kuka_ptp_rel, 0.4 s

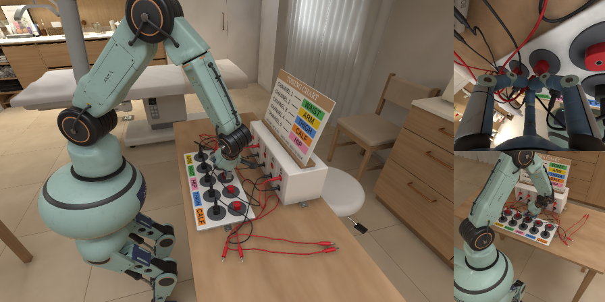R joints 23 31 117 46 50 91, 376 -32 58, -1 55 -83, -89 -38 -25, 6, tips 0 -11 133, 6 3 129, -12 9 133. Torso joints 272. Base. Camera 232 -704 612, 18 80 -57, 97 -24 -2

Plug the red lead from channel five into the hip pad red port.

PTP_REL {A1 0.01, A2 -0.35, A3 -0.16, A4 -1.99, A5 -1.87, A6 -1.16}
GRIP(0.0)
SET_thumb({thumb_x 0.0, thumb_y 1.2, thumb_z -0.6})
SET_index({index_x -1.5, index_y -0.5, index_z -0.7})
SET_middle({middle_x 1.4, middle_y -1.3, middle_z -0.6})
